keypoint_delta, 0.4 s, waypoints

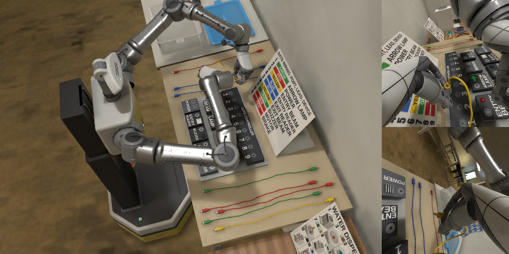R -82 1392 1202, 16 82 54, -84 -17 51, 0, tips 18 40 123, 19 63 124, 7 49 67, -11 46 60. L 49 1391 1169, -32 94 -13, -45 -3 89, 0, tips 18 -39 122, 19 -64 123, 7 -48 68, -11 -47 60. Base. Camera 2399, -10 83 55, 99 13 0

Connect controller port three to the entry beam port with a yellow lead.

R507572451521464537518470531t503523489i504481489m500500500r500499500 L513566460452471477452472477t501478490i505522487m500500500r500500500 B500500500
